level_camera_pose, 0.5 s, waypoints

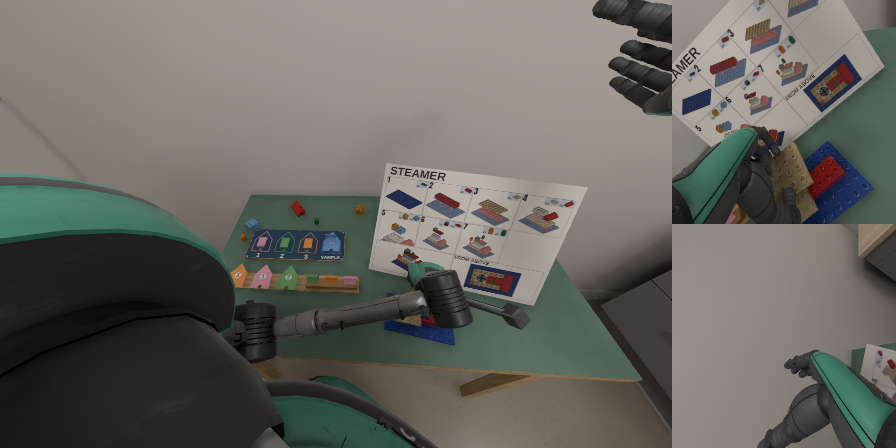R 324 44 332, -34 -15 93, 89 28 37, 96, tips 15 -12 123, 21 106 124, 4 106 125, -13 107 122, -28 104 102. L 187 501 227, -2 100 -2, -34 -2 -94, 30, tips 16 -17 108, 16 -79 108, 6 -45 63, -10 -43 56, -22 -41 51. Base. Head 34 44. Camera 578, -3 73 68, 100 4 0
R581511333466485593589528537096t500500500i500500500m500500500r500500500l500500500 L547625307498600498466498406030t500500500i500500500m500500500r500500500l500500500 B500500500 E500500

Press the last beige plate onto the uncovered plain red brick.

R581511333466485593589527536096 L555634300499600500477499403015t500491498i501511497
